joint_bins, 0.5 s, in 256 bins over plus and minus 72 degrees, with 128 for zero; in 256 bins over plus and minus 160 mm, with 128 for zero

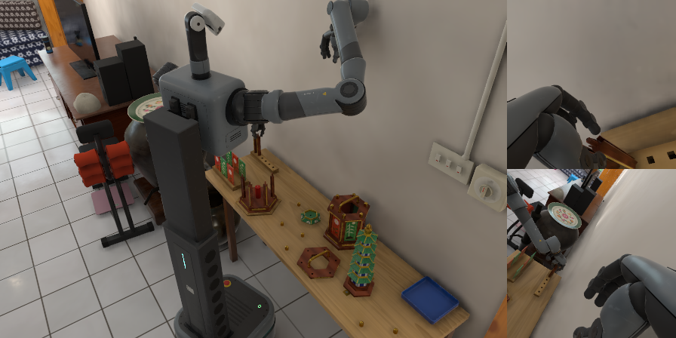R joints 69 83 -29 106 120 -86 -18, 519 -222 751, 1 -1 -100, 40 92 0, 38, tips 17 20 123, 26 74 125, 6 74 124, -13 40 67. L joints 29 36 -55 62 21 -31 50, 640 270 158, 0 0 -100, -100 1 0, 12, tips 16 -27 123, 25 -66 125, 6 -43 75, -13 -40 67. Torso joints 925. Base. Camera -812 -994 1345, 60 54 -59, 65 -76 -4

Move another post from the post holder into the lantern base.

128 128 128 128 128 128 128 102 128 128 128 128 128 128 128 128 128 128 128 128 128 127 128 126 127 129 128 31 128 128 128 128 128 128 128 128 128 128 128 128 128 128 128 128
